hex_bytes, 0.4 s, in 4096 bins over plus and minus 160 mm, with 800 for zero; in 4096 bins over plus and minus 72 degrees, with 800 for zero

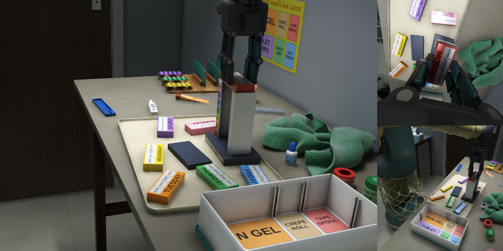R 116 234 914, 0 100 0, 97 0 24, 39. Camera 419, 2 36 93, 100 -5 0

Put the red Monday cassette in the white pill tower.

7FB7FA9F7800800800AE2
